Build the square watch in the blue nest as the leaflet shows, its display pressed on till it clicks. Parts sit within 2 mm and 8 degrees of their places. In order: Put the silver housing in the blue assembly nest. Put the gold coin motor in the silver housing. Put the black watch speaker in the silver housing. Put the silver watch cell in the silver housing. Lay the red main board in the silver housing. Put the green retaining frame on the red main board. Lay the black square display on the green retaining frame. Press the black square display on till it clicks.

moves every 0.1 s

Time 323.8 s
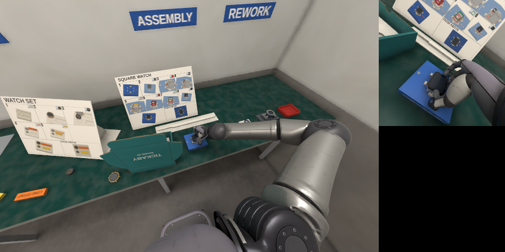C551 R509646346470595490468500595026t513513591i513566591m506538554r492536548e588568297 E481551

hold
hold
Rt500503500
Rt500501500i500499500
Rt500499500i500501500
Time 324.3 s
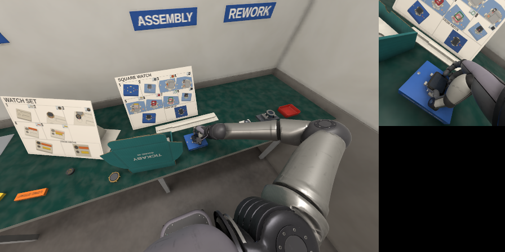C551 R509646346470595490468500595026t513513591i513566591m506538554r492536548e588568297 E481551

Rt499498500i500503500
Rt500496501i500504501
Rt500495502i500504502m500499503r500499502
Rm500499505r500499504
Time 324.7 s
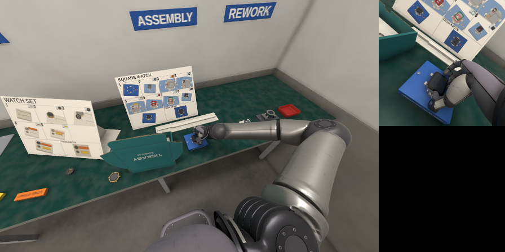C551 R509646346470595490468500595031t513510592i513570592m506538555r492536548e588568297 E481551

Rt500498501m500499506r500499505
Rm500500505r500499505
hold
hold
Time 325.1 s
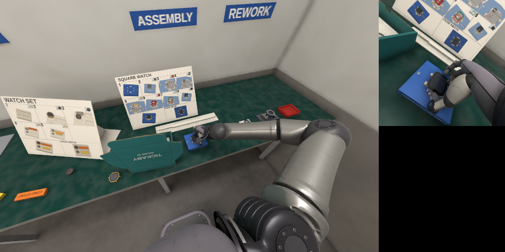C551 R509646346470595490468500595033t513508593i513571593m506537561r492534554e588568297 E481551

R499497500r500500501
R500495500m500500501
R500493502500500498500
R501492503501500496500
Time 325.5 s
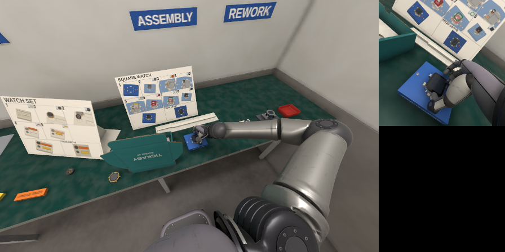C551 R510644346470595490468500595033t513508593i513571593m506537562r492534555e588567296 E481551

R501492505502500492500
R501493506503500489500
R500494508505500486500
R501495509505499485500
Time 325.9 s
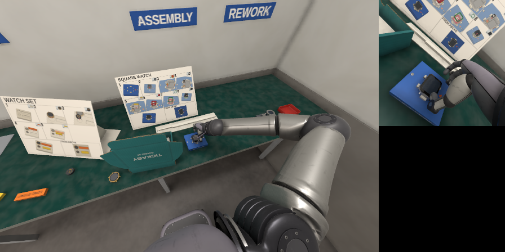C551 R510643348480598493468500595033t513508593i513571593m506537562r492534555e586565298 E481551

R501496508505499485500
R501497507504500487500
R501497506504500490500
R500498505503500493500
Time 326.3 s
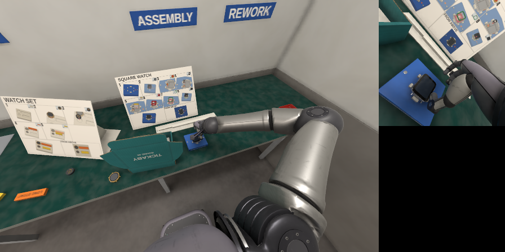C551 R512642351496600498467500594033t513508593i513571593m506537562r492534555e582561302 E481551

R500498503502500495500
R500499502
hold
hold
hold
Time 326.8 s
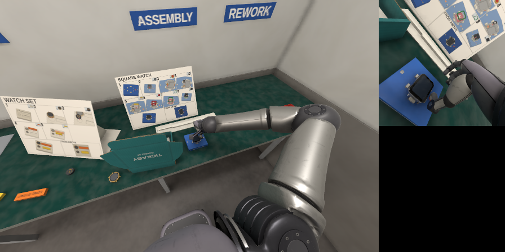C551 R512642352500600500467500594033t513508593i513571593m506537562r492534555e580561303 E481551

hold
Rt512507503i500506501m499500504r500500501
Rt533522501i502522503m498509527r500499513
Rt545542491i504537498m497545543r497521540
Rt536557477i507537492m498582526r494564541
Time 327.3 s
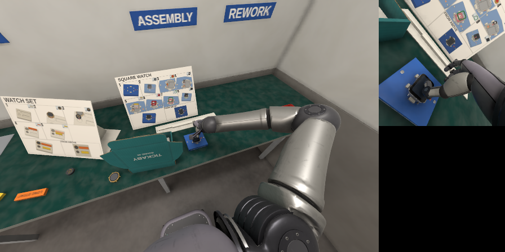C551 R512642352500600500467500594030t542525595i514591597m504544589r492533570e580561303 E481551

Rt509560468i507528487m500584498r493583518
Rt491545473i506514489r496572488
Rt491522484i503504496m501513492r499528487
Rt492505499i498490509m500495504r501506495
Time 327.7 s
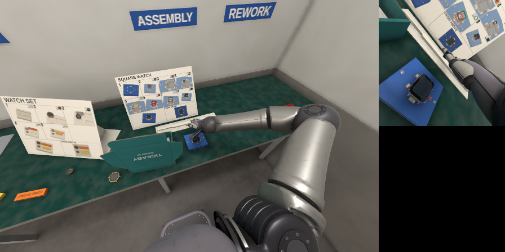C551 R512642352500600500467500594025t554584562i522618585m504626589r485617587e580561303 E481551

Rt495489509i493470519m499462517r501480511
Rt488477513i492445520m500426500r503444510
Rt479467508i496440511m502422470r505422482
Rt471462499i499453501m502448461r505438461
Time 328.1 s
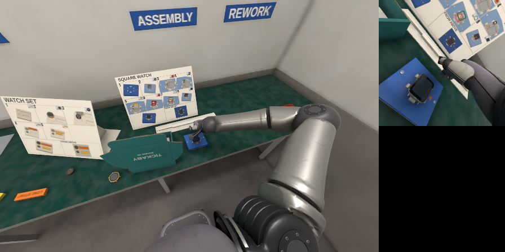C551 R512642352500600500467500594000t541566574i514565608m503554596r488563598e580561303 E481551

Rt478473495r503470460
Rt487484495i500491498m501497490
Rm500499494
Rr500500496
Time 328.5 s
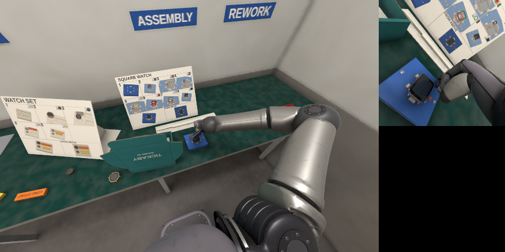C551 R512642352500600500467500594000t521539570i514542605m505537567r491534559e580561303 E481551

R499499498501498500500t499499499
R499499498502496500500t499499499
R499498496503492501500i500499500m500500499
R499498496505488502500t498499499
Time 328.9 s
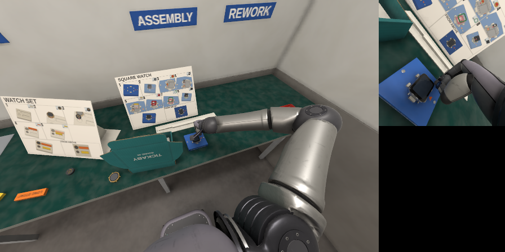C551 R512641352500600502463498593000t519538568i514541605m505536563r491534556e581561302 E481551

R499497494507483504500
R499497493509478505500
R499497491511473507500
R499497490512470509500
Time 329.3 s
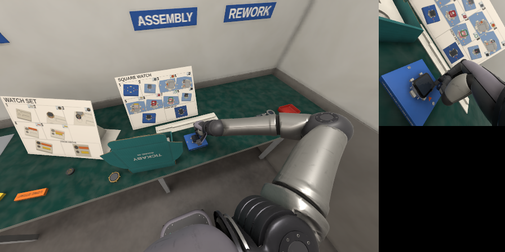C551 R511641350493599510443488581000t517537568i514540604m505536562r491534556e587564297 E481551

R499498489511468510500
R499499489510467511500
R498500491510467513500
R499501492508468513500e489485509
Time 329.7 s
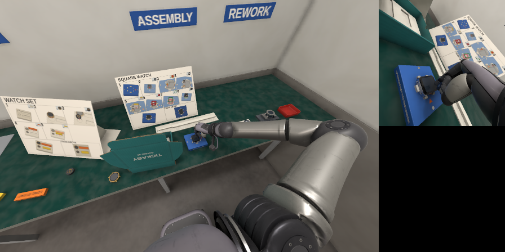C551 R511640347475596516420471553000t517537568i514540604m505536562r491534556e591564293 E481551

R500503494506471512500e482485516
R500503497505476511500e480488518
R500504498503481509500
R500503499502486507500
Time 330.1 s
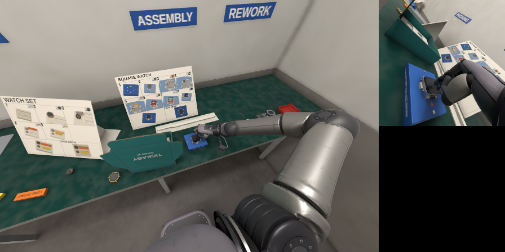C551 R510641346459590512413457525000t517537568i515540604m505536562r491534556e585560298 E481551

R500502499501490504500
R500501499501494503500
R499502499
R499503500
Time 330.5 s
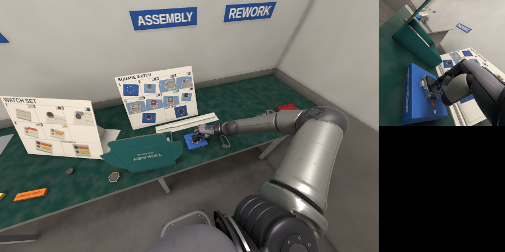C551 R511642346454588509413453517000t517537568i515540604m505536562r491534556e583561301 E481551

R499505499
R499506499
R499506499
R500507499
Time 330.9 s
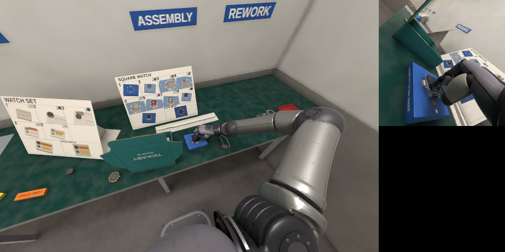C551 R510643346453588509414452516000t517537568i514540605m505536562r491534556e582562302 E481551

R499508499
R499509500
R499510500
R499511500
